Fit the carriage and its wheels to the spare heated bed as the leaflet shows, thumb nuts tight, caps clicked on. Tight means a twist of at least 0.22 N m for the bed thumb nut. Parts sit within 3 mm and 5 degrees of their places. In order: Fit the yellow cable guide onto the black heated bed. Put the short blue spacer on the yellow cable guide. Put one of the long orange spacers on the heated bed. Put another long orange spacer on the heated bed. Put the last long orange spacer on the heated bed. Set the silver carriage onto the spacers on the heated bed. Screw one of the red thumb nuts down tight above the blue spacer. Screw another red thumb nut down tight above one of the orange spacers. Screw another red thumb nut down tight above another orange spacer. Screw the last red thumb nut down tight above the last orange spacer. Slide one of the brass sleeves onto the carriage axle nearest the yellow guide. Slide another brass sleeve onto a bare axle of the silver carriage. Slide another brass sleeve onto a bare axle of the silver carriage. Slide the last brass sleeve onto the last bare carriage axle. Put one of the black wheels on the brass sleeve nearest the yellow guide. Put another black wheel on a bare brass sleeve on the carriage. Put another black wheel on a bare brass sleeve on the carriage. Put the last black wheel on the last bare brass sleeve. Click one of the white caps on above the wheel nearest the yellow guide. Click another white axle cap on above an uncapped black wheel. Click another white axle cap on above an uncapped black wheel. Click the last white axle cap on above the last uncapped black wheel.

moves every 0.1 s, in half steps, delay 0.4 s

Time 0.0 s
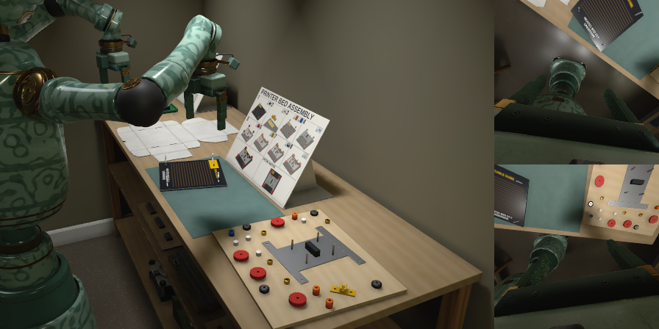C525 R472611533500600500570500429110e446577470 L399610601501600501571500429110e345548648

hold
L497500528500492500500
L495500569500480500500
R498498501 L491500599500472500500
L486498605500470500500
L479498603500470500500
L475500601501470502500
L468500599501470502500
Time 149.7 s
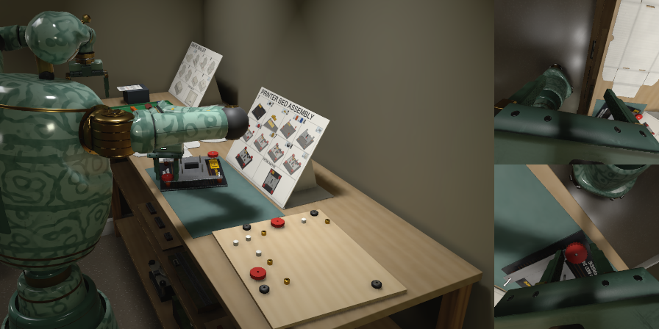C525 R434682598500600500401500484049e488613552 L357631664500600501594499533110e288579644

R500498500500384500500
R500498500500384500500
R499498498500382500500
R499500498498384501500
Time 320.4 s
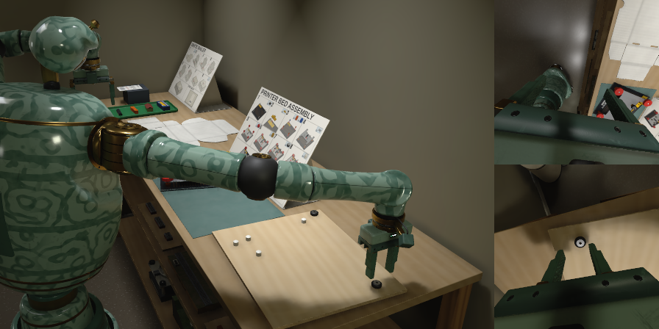C525 R574680470500600500409500459046e504613462 L368631641500600501594499534110e299580621

hold
hold
hold
hold
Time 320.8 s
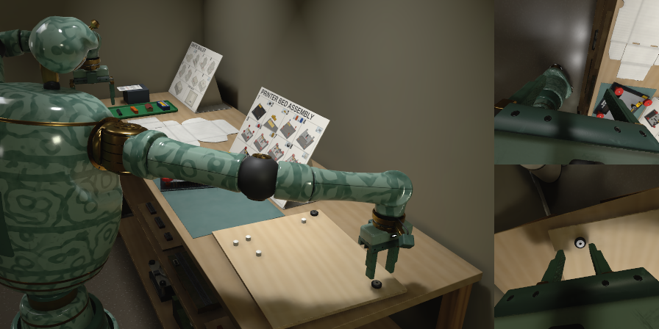C525 R575680470500600500409500459046e504613462 L368631641500600501594499534110e299580621

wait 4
R499498498
hold
hold
R494502489
R489508483500500500490
R491514486
R496518495
R500522500
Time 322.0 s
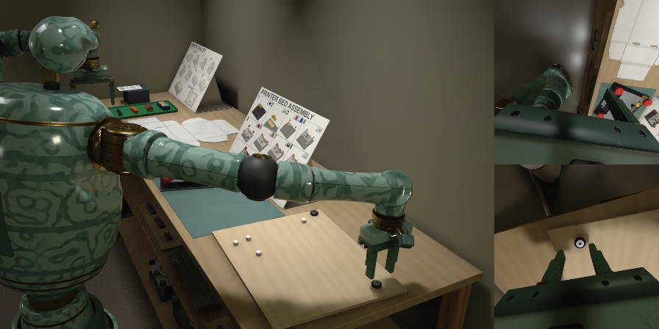C525 R574680469500600500409500459046e503613461 L368631641500600501594499534110e299580621

R500522500
R500516500
R499512498
hold
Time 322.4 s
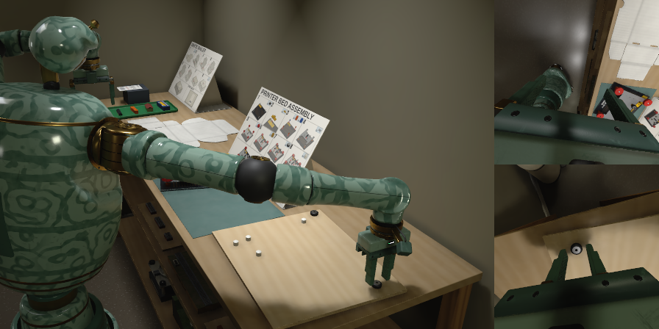C525 R573684467500600500409500459036e503614460 L368631641500600501594499534110e299580621

hold
hold
R500498500500500500464
hold
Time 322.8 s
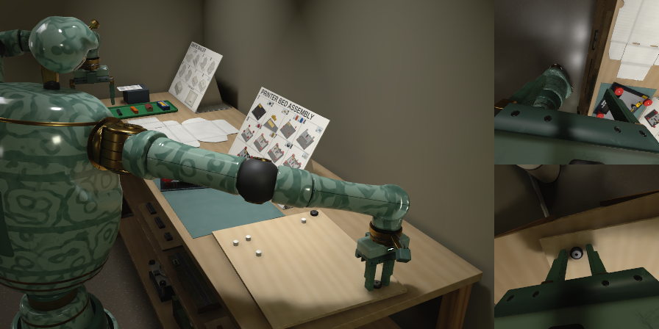C525 R573687467500600500409500459036e503615461 L368631641500600501594499534110e299580621

hold
hold
hold
hold
R499472498
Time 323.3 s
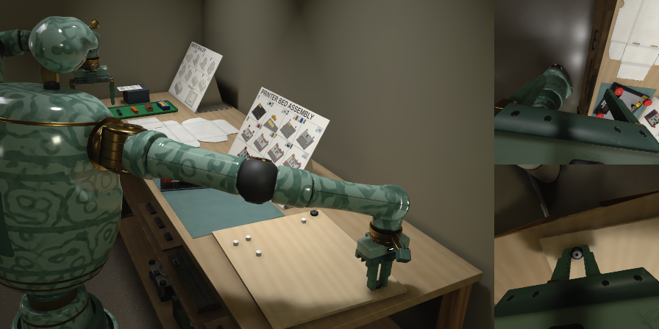C525 R573687467500600500409500459023e503615461 L368631641500600501594499534110e299580621

R497444503
R484422516
R468420534
R448446556
R432478574
R424496584
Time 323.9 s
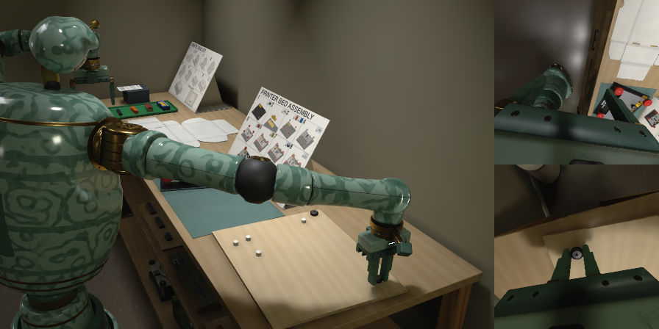C525 R573679468500600500409500459023e501612457 L368631641500600501594500534110e299580621

R421500586
R421500586
R421500583e500504497
R421500583e505506506
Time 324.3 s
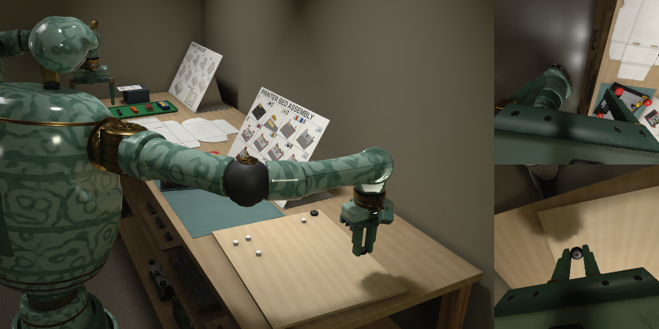C525 R561669481501600499409501459023e496610448 L368631641500600501594500534110e299580621

R422500585e510504515
R421500586e516502523
R421500586e520504530
R422500585
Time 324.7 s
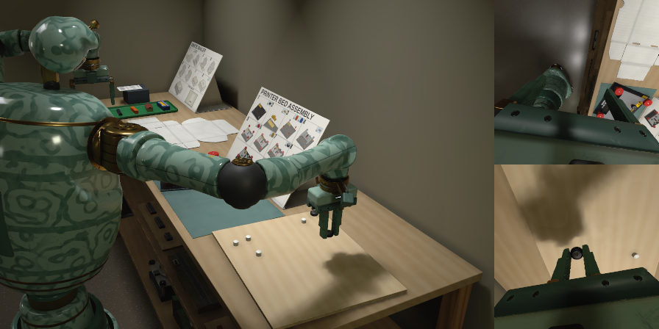C525 R545670499501600500409501459023e495610447 L368631641500600501594500534110e299580621

R422500585
R422500585
R422500585
R424500584
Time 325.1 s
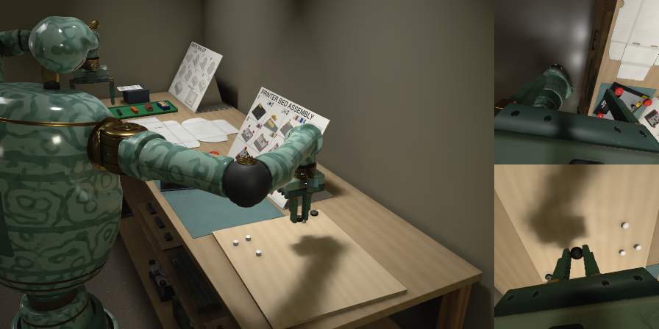C525 R528670517501600500409500459023e499611453 L368631641500600501594500534110e299580621

R424498584500498500500e526500579
R424498584
R424498584
R423500582
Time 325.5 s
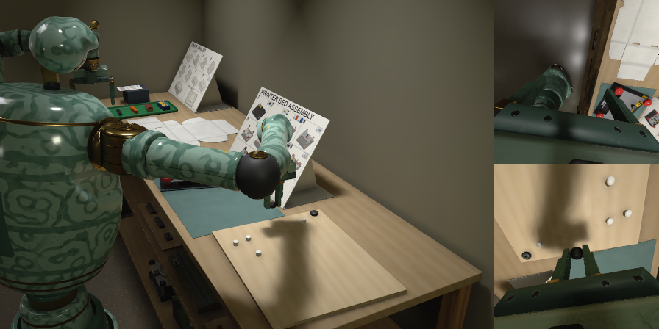C525 R512670536500600500409500460023e505612466 L368631641500600501594500534110e299580621

R425500582
R425500582
R424498584
R424498584
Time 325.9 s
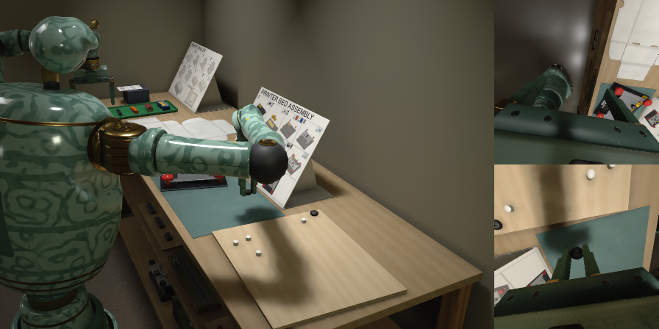C525 R495670554501600500409500459023e509613486 L368631641500600501594500534110e299580621

R425498582
R425500582
R425498585
R425498585
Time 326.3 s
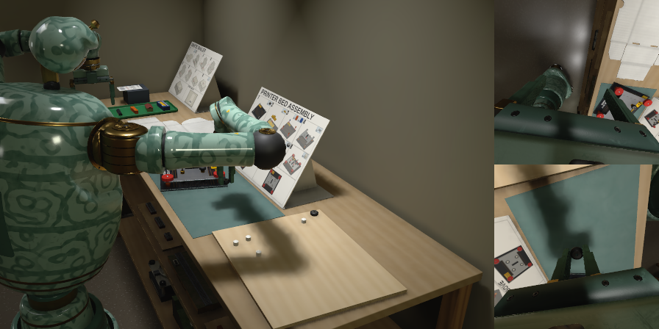C525 R479670572500600499409500459023e507614509 L368631641500600501594500534110e299580621

R425498582
R428500580
R433502573
R451512556
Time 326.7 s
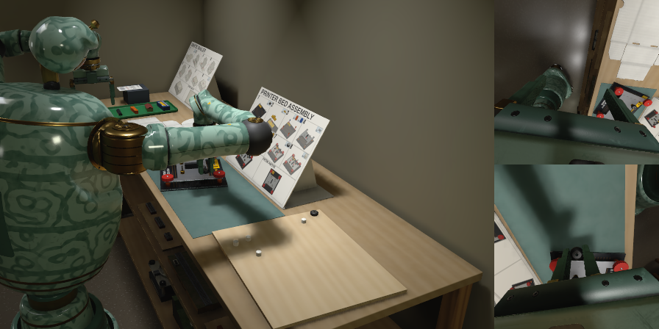C525 R463670591500600499409500459023e498615532 L368631641500600501594500534110e299580621

R470518535
R487514516
hold
R500500500
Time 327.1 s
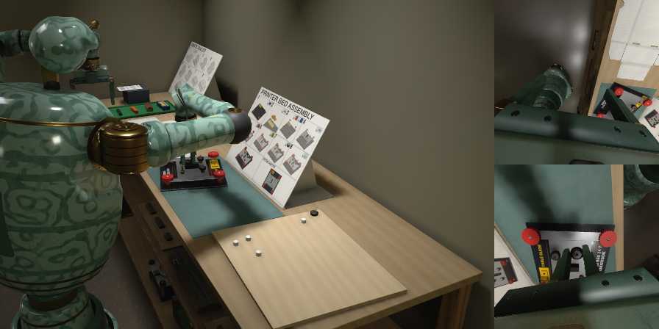C525 R448670607500600499409500459023e485615548 L368631641500600501594500534110e299580621

hold
hold
hold
hold
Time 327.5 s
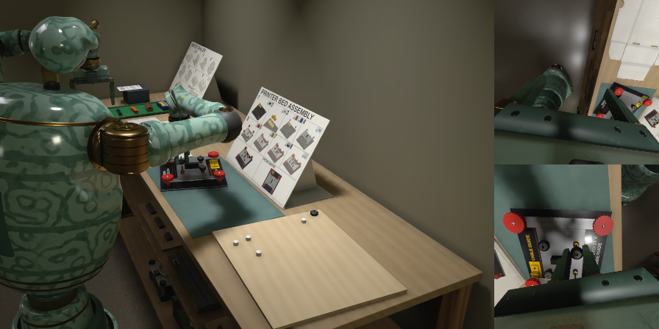C525 R445673610500600500409500459023e483617549 L368631641500600501594499534110e299580621

hold
R503504500
R503508500
R502508499
R500506500
R500510500
R499512498
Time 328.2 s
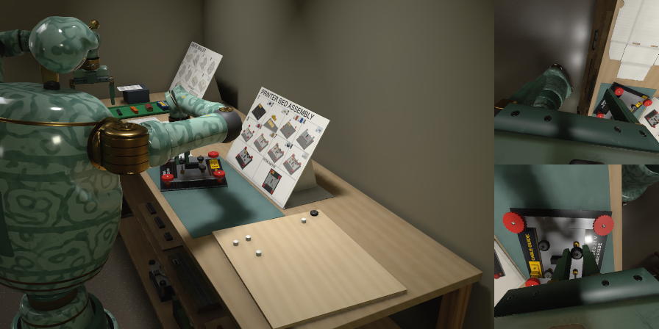C525 R445674611500600500409500459023e483617549 L368631641500600501594499534110e299580621

hold
R500502500
hold
hold
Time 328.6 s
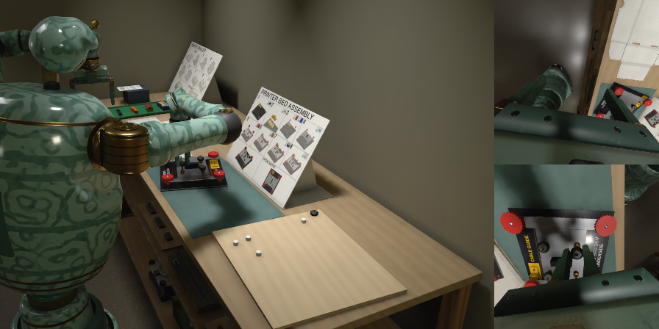C525 R445676611500600500409500459023e483619549 L368631641500600501594499534110e299580621

R502508499
R502516499
R502518499
R500512500
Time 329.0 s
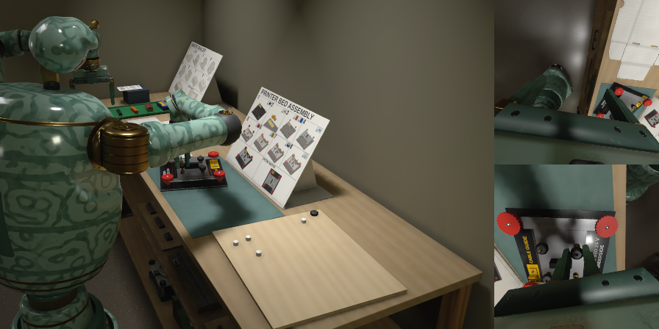C525 R445676611500600500409500459023e483619549 L368631641500600501594499534110e299580621

R500506500
hold
hold
R502500499500500500513
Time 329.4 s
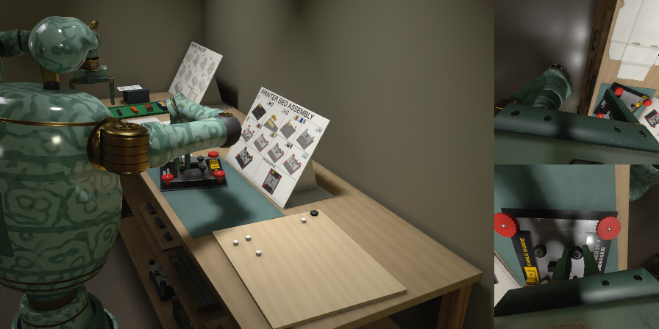C525 R445680611500600500409500459023e483621549 L368631641500600501594499534110e299580621

hold
hold
hold
hold
hold
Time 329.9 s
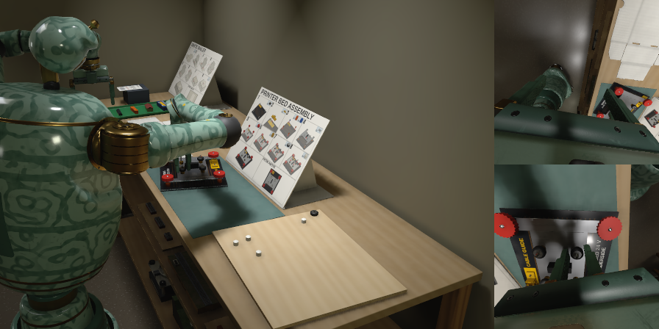C525 R446680611500600500409500459036e483621549 L368631641500600501594499534110e299580621

R499472498
R499442498500498500510
R499414498500496500500
R499396498500494500500
R502388499500492500500
R505390496500490500500e497434497
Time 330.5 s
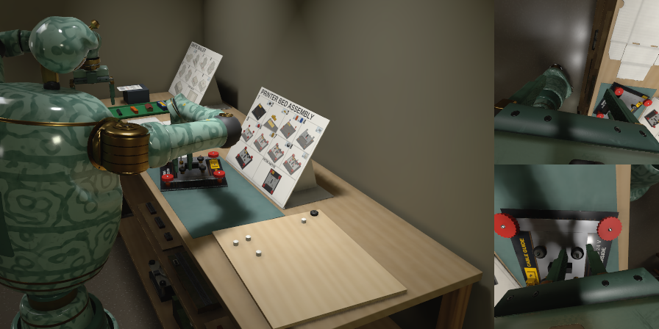C525 R445676611500600500409500459036e483617549 L368631641500600501594500534110e299580621

R520400486499490498500e506440485
R542416473497490500500
R568450457498490501500
R588482446500490500500
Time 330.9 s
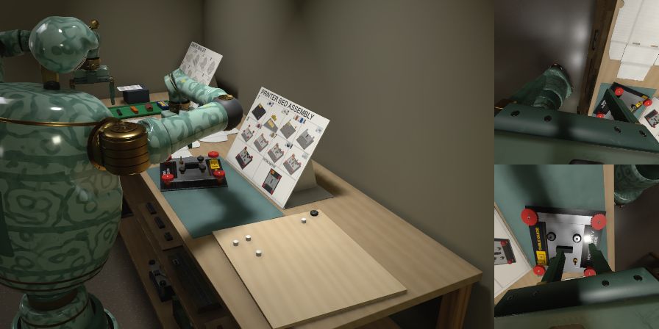C525 R446654611500600501411500454046e484603549 L368631641500600501594499534110e299580621

R599500441500490500500
R599502441500492500500
R597500441499492498500
R597500441499490498500
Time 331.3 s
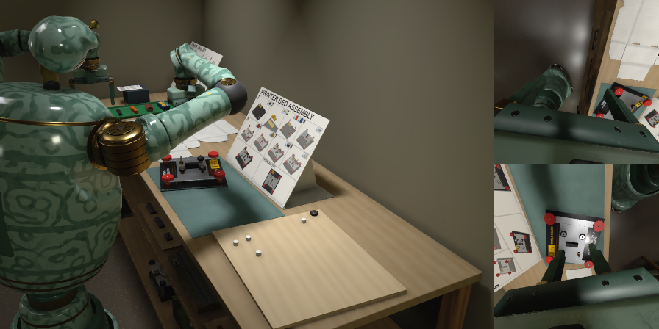C525 R457639604500600500415500447046e492595538 L368631641500600501594499534110e299580621

R597500441497490500500
R597500441497490500500
R597500441500492500500
R597500441500492500500
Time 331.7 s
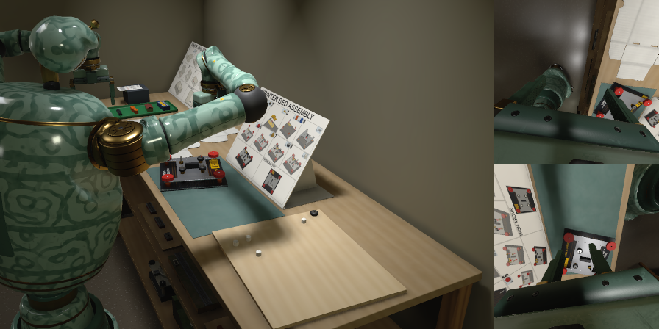C525 R478639591500600501419501441046e502595521 L368631641500600501594499534110e299580621

R597500441499490498500
R596498444499490498500
R596500444499490498500
R598500443499492498500
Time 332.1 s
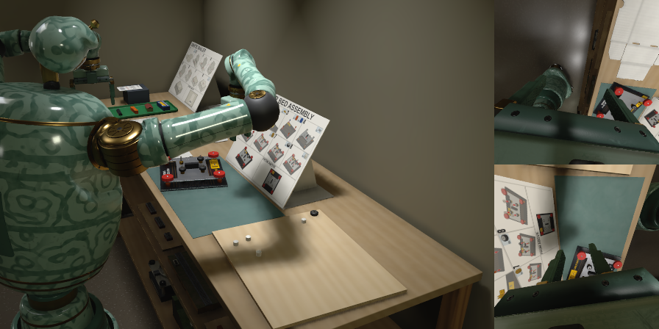C525 R499639579499600501423500436046e506595505 L368631641500600501594499534110e299580621

R597498441499492498500
R595500442502490499500
R596506444502490499500
R592516448499490498500
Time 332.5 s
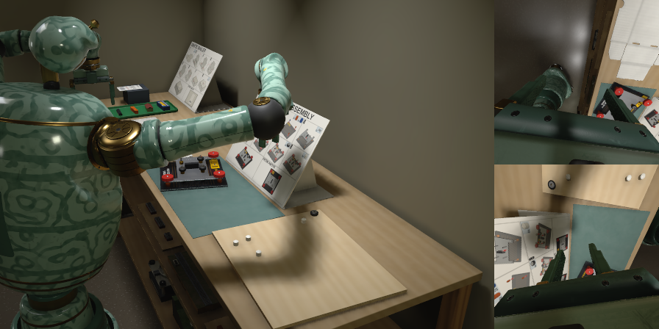C525 R520640566500600500428500430046e508595495 L368631641500600501594499534110e299580621

R566552461499492498500
R537586479500492497500
R516606492500490497500
R505610496499490498500
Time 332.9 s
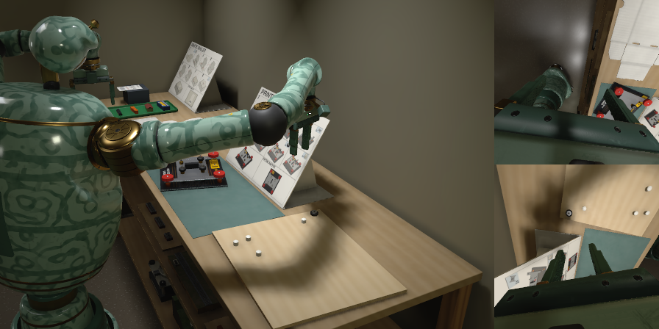C525 R541640554499600501434500425046e508596490 L368631641500600501594499534110e299580621

R500608500500492500500
R497600503502492499500
R497580503502494499500
R497558503
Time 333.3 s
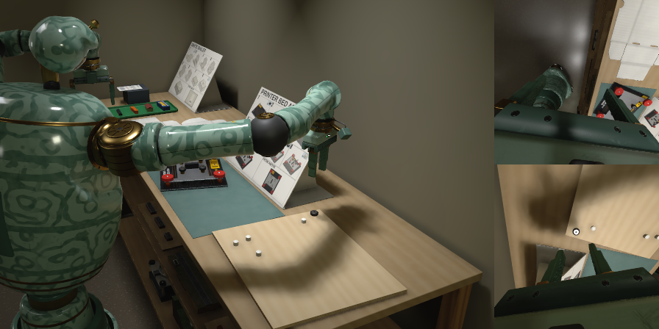C525 R549659550500600500439500421046e509604489 L368631641500600501594499534110e299580621

R498530501
R498510501
hold
hold
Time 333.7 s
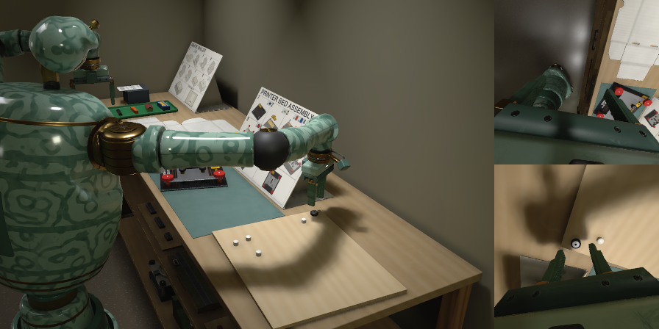C525 R549679549500600500443500418046e509611490 L368631641500600501594499534110e299580621

hold
R499498498
hold
hold
hold
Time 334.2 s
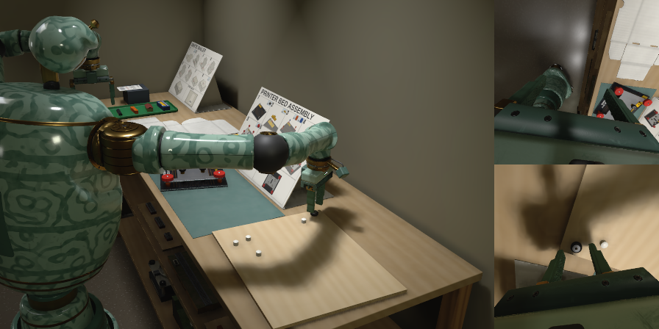C525 R548681550500600500443500418046e509612491 L368631641500600501594499534110e299580621

R500508500500500500490
R498516501
R498520501
R500518500
R500516500
R500512500
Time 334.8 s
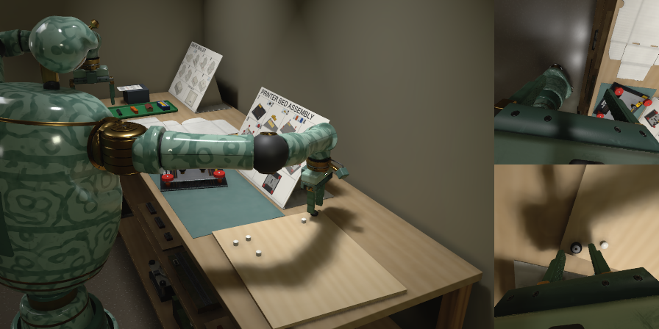C525 R548683550500600500443500418036e509613491 L368631641500600501594499534110e299580621

hold
hold
R499498498500500500464
hold
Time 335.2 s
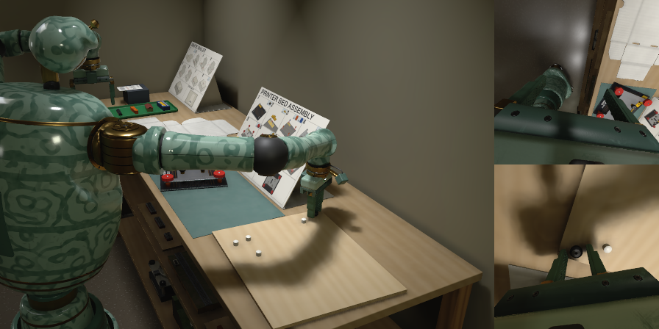C525 R548687550500600500443500418036e509614492 L368631641500600501594499534110e299580621

hold
hold
hold
hold
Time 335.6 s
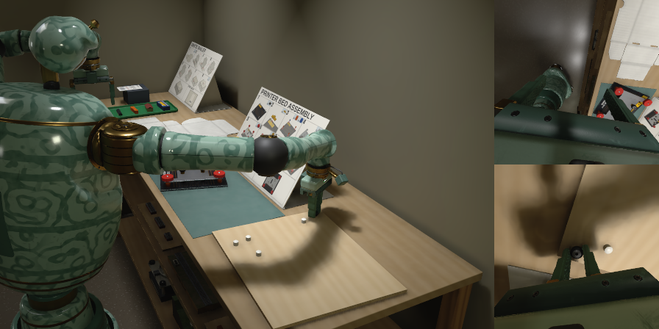C525 R548687550500600500443500418022e509614492 L368631641500600501594499534110e299580621

R500474500
R500444500
R499416498
R499400498500502500500
R499392498500504500500
R499390498
R499390498498502501500
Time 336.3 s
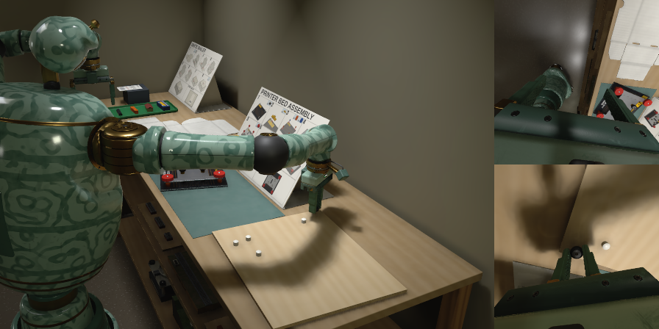C525 R548679550500600500443500418022e509610490 L368631641500600501594500534110e299580621

R494392502498504501500
R474406519
R453426534499504498500
R431458549
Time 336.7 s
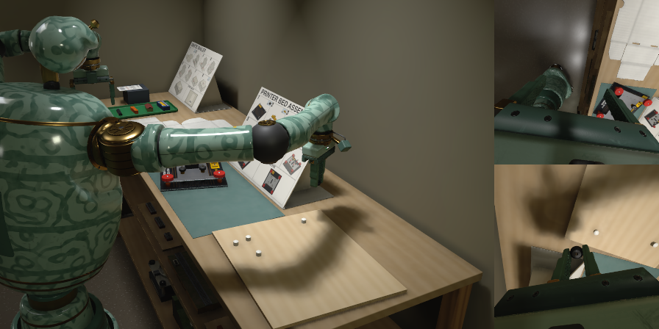C525 R548656550500600501442501419022e509601489 L368631641500600501594500534110e299580621

R419484559498502501500
R413498564500504503500
R411500565
R411500565501502502500
